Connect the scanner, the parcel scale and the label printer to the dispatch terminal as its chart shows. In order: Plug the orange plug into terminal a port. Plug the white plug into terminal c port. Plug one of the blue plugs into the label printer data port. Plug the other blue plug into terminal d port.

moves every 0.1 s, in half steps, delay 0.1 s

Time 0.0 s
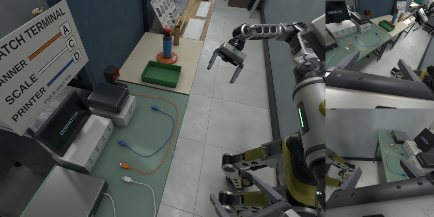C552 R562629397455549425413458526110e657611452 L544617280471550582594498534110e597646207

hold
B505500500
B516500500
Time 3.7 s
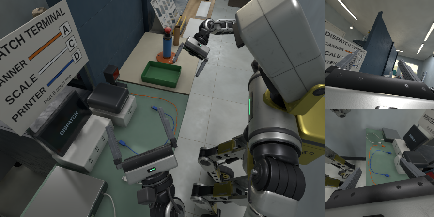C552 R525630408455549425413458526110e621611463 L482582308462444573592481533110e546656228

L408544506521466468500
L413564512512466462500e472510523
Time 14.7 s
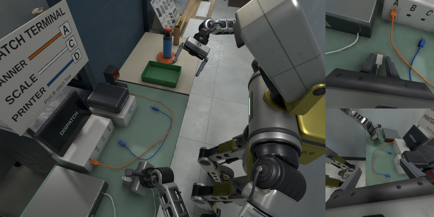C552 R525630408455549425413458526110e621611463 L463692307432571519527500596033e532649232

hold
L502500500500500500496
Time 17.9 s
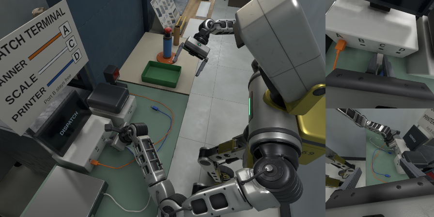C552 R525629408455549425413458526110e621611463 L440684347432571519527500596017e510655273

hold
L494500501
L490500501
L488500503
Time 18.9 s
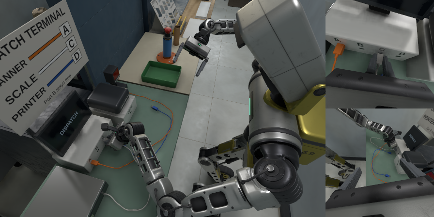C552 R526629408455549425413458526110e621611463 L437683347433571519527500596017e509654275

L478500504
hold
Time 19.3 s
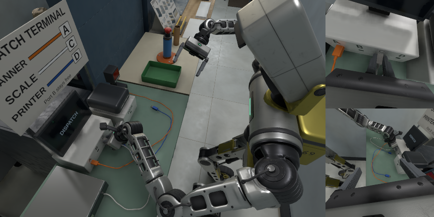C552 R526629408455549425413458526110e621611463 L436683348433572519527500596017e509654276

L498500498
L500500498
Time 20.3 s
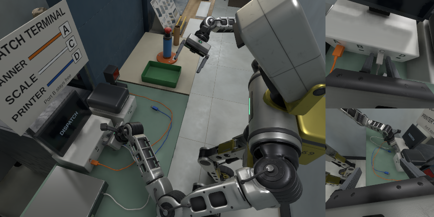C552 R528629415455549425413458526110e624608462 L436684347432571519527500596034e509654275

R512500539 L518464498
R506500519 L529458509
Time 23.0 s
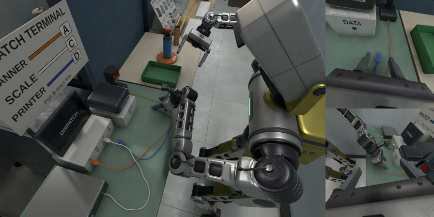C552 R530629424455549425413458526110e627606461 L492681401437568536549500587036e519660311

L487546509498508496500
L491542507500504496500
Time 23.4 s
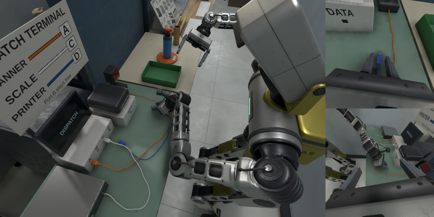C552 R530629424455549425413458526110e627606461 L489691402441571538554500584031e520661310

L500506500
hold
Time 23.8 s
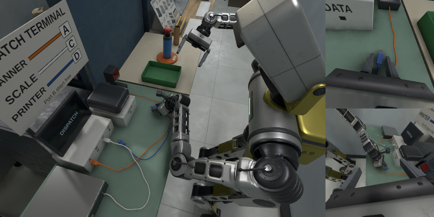C552 R530629424455549425413458526110e627606461 L489692403441571538554500584030e520661310

L500500500500500500473
hold
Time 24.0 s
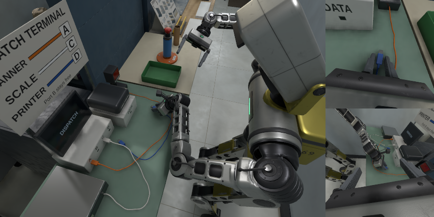C552 R530629424455549425413458526110e627606461 L489693403441571538554500584016e520661310

hold
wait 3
L492480497e498498500
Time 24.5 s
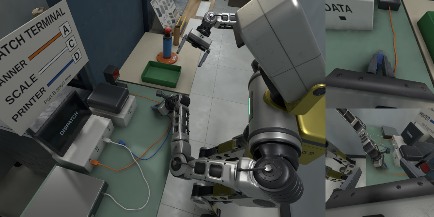C552 R530629424455549425413458526110e627606461 L489693403441571538554500584015e520661310

L483460492500498500500
L469462473500488500500
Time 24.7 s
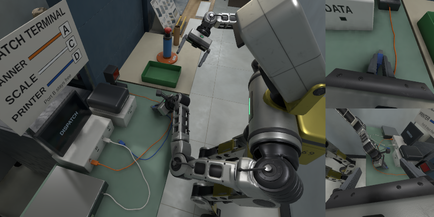C552 R530629424455549425413458526110e627606461 L488691402441571538554500584015e520661310

L457474452500476500500
L449486439500470500500
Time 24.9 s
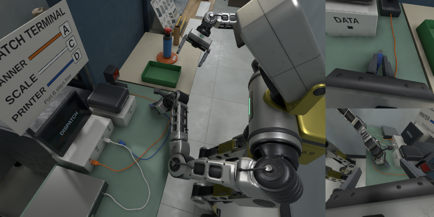C552 R530629424455549425413458526110e627606461 L485686400439571536551500586015e519660309

L445492438500468500500
L448494451500474500500
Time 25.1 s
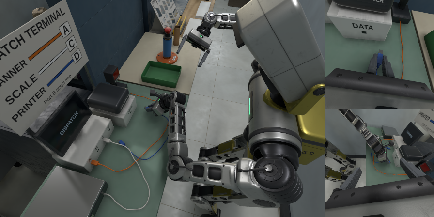C552 R530629424455549425413458526110e627606461 L479685393436571529541500591015e517660307

L454496469498482500500
L460498488
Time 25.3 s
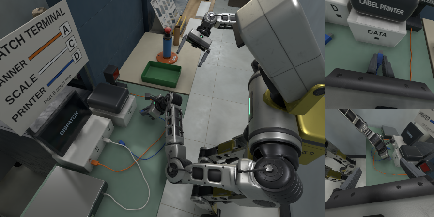C552 R530629424455549425413458526110e627606461 L474684388433571522531499595015e516659305

L468500501
L482500504
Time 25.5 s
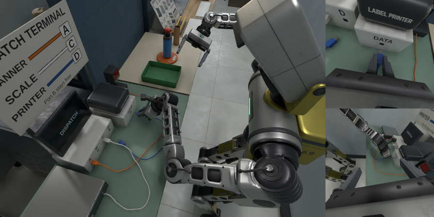C552 R530629424455549425413458526110e627606461 L469684386432571519528500596015e515658305

hold
hold
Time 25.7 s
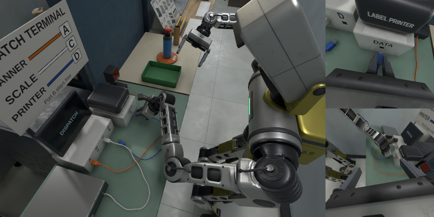C552 R530629424455549425413458526110e627606461 L467684386432571519528500596015e515657306

hold
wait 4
L494500503
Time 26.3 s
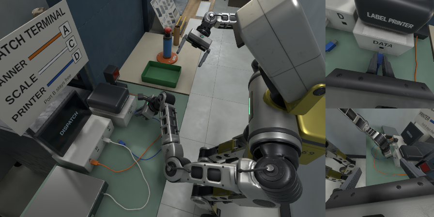C552 R530629424455549425413458526110e627606461 L467684386432571520528500596015e515657305

L490500503
L489500505
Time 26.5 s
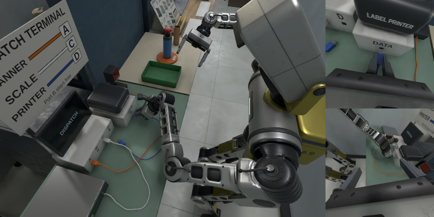C552 R530629424455549425413458526110e627606461 L466684387432571520528500596015e515657306

L486502504
L486500504
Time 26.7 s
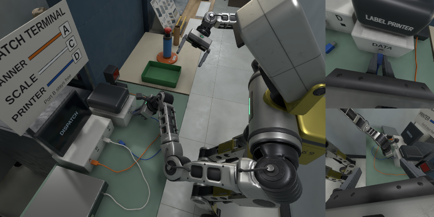C552 R530629424455549425413458526110e627606461 L465684387432571520528500596015e514657306

L486502504
L484502504
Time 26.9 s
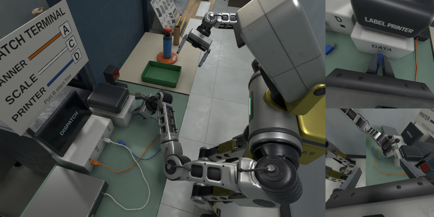C552 R530629424455549425413458526110e627606461 L464684387432571519528500596015e514656307

L484502504
L481502506
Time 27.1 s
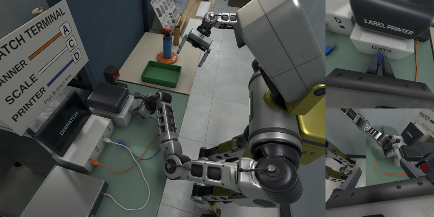C552 R531629424455549425413458526110e627606461 L463684388433571519528500596015e514656307

L477502507
hold
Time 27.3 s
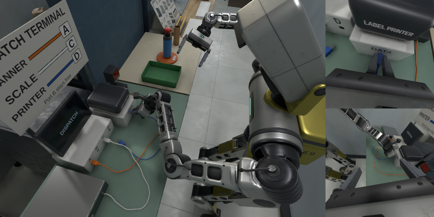C552 R531629424455549425413458526110e627606461 L462684388433571519528500596015e514655308

hold
L490502501
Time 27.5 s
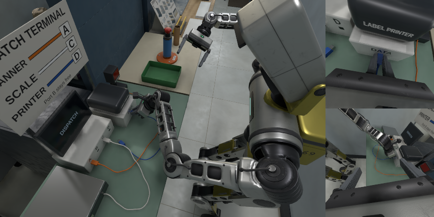C552 R531629424455549425413458526110e627606461 L462684388433572519528500596015e514655308

L496502500
L500502500
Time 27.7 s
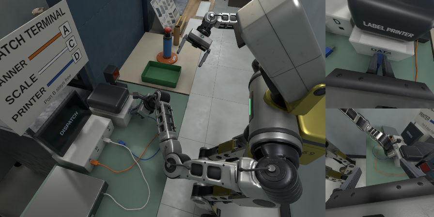C552 R530629424455549425413458526110e627606461 L462684388433571519528500596015e514655308

L502502500
hold
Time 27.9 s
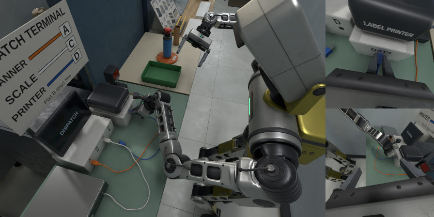C552 R530629424455549425413458526110e627606461 L462684388432571519528500596015e514655308

hold
L500500500500500500519
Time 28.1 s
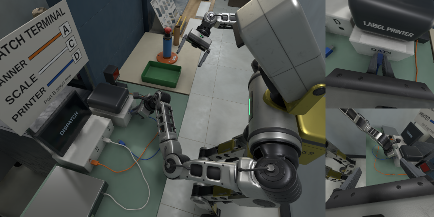C552 R530629424455549425413458526110e627606461 L462684388432571520528500596015e514655308

hold
hold
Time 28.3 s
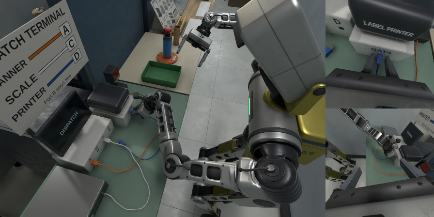C552 R530629424455549425413458526110e627606461 L462684388432571520528500596034e514655307

L500496500
L506480497
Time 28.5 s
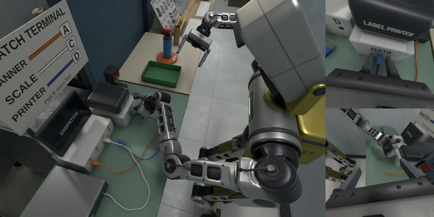C552 R530629424455549425413458526110e627606461 L462684388432571520528500596034e514655307

L513464493500500500503
L514462476500502500500
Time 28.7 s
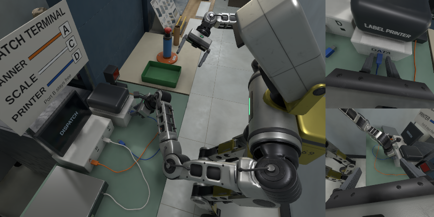C552 R530629424455549425413458526110e627606461 L463681388432571520528500596037e514655307

L505468457500506502506
L493484432500510502500
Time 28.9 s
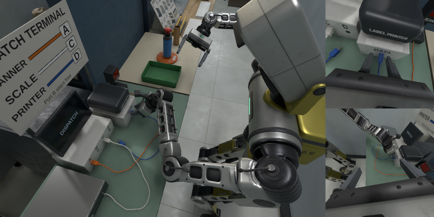C552 R530629425455549425413458526110e627606461 L464677384432570521529500596043e512655305

L483500415500512502506
L478508408502514504500e502516393
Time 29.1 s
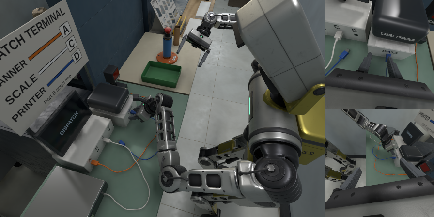C552 R530629424455549425413458526110e627606461 L463675376432570524533500594049e511655297

L478508406502514504506e508512390
L480508406500514504500
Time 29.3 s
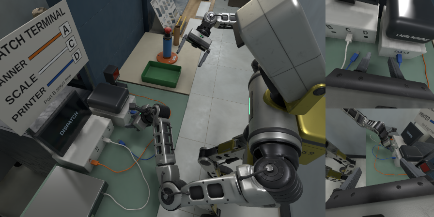C552 R530629424455549425413458526110e627606461 L460676366433568528538500592055e511657285

L480506412500514504503
R500500500 L484506431500510502500
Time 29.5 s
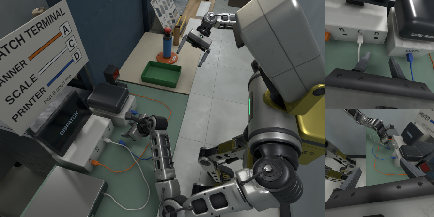C552 R530629424455549425413458526110e627606461 L458677356433567532543500590058e512657273

L489504453502506502500
L493504475500504500500
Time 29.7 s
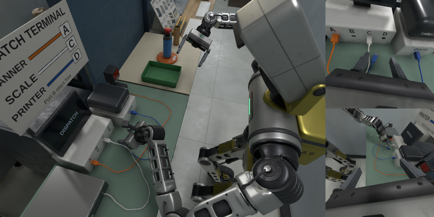C552 R530629424455549425413458526110e627606461 L456678349434567534546500589058e513656264

hold
L498500500500500500500
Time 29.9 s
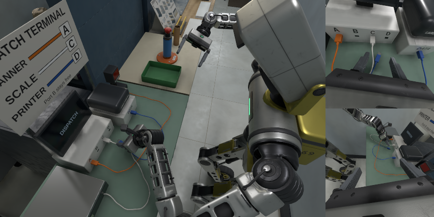C552 R530629424455549425413458526110e627606461 L456678347434567535547500588058e514655260

hold
L500500500
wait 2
L494510503500508498490
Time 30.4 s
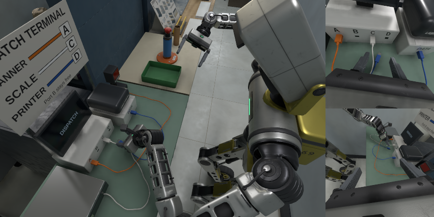C552 R530629424455549425413458526110e627606461 L456678347434566535547500588058e514655260

L490522505498516496475
L487532506495522494500
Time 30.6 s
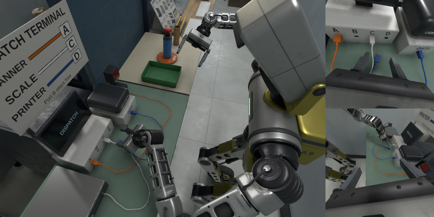C552 R530629424455549425413458526110e627606461 L455679347435567537549500587056e514655260

L487534507495524494500
L487534506498516496500
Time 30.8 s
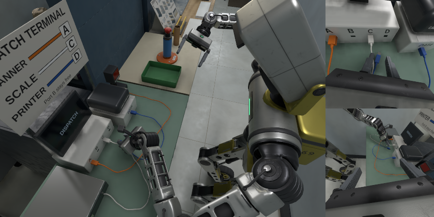C552 R530629424455549425413458526110e627606461 L454682348440569541556500583033e514654259

L490532505500508498500
L494530505
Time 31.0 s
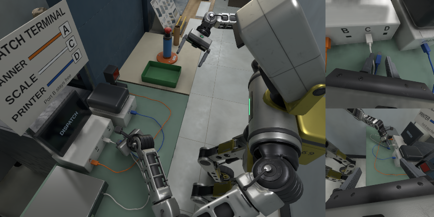C552 R530629424455549425413458526110e627606461 L452686348444570544562500579033e513654259

L498526502500502500497
L500518502500500500500
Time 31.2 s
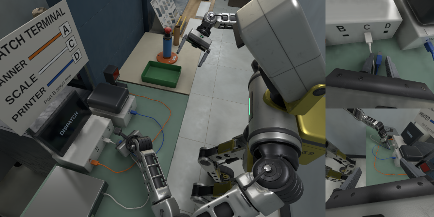C552 R530629424455549425413458526110e627606461 L452689349445570545563500578033e514654260

hold
hold
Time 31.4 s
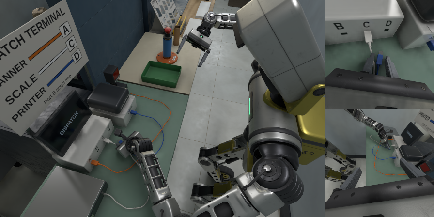C552 R530629424455549425413458526110e627606461 L451691349444570545563501578030e514655260

L502504500500500498497
hold
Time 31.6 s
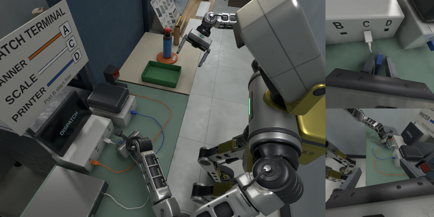C552 R530629424455549425413458526110e627606461 L451691349444570545563501578030e514655260

L500504500
L500504500500500498472
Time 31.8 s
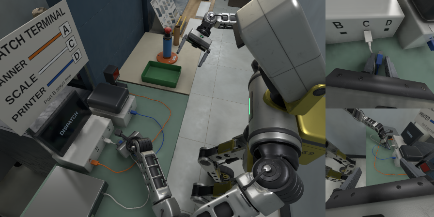C552 R530629424455549425413458526110e627606461 L451691349444570545563500578028e514655260

hold
hold
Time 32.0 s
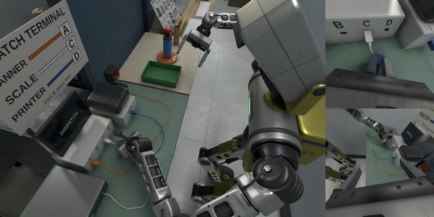C552 R530629424455549425413458526110e627606461 L451691349444570545563500578015e514655260

hold
hold
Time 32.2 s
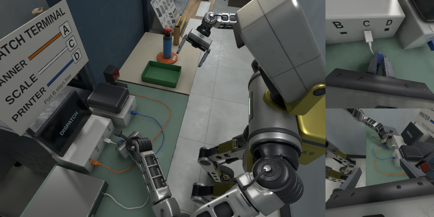C552 R530629424455549425413458526110e627606461 L451691349444570545563500578015e514655260

hold
L502478502
L502454502
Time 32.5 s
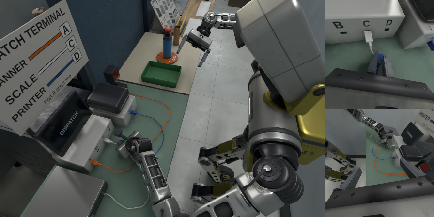C552 R530629424455549425413458526110e627606461 L451691349444570545563500578015e514655260

L499438506
L495436511500498502500
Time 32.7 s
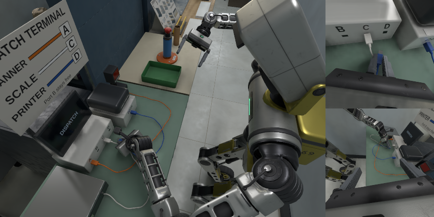C552 R530629424455549425413458526110e627606461 L452686349445571545563500578015e513653260

L493456513500486500500
L491478513500474500500e492510539
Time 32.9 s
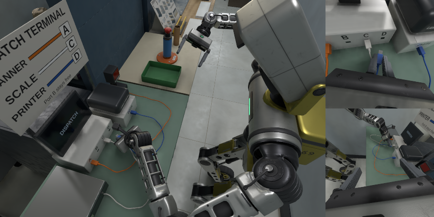C552 R530629424455549425413458526110e627606461 L451679350444570544562500578015e511651261

L488492515500468500500
L488500517500466500500
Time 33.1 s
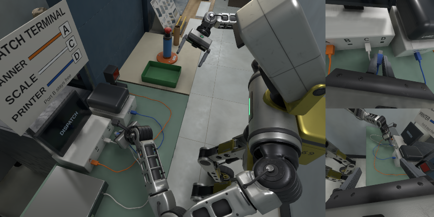C552 R530629424455549425413458526110e627606461 L450677352441570539555500584015e510651265

L488502517500466502500
L490506517500468502500
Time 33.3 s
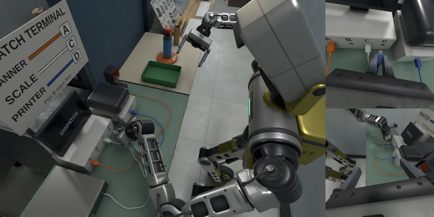C552 R530629424455549425413458526110e627606461 L449677354435570529541500591015e509653274

L492518519498478500500
L492528521498488500500
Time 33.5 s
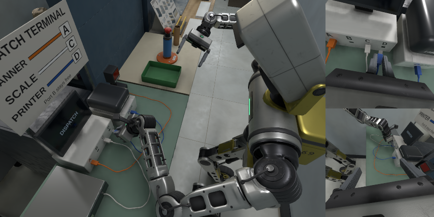C552 R530629424455549425413458526110e627606461 L448677355432570523532500595015e509654276

L490524517500496500500
L487514511
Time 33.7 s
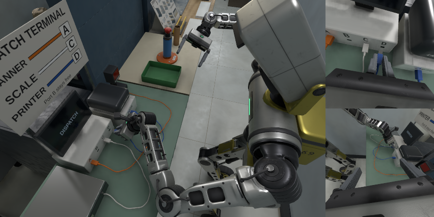C552 R530629424455549425413458526110e627606461 L447680358431570519527501596015e509655281

L489506505
hold
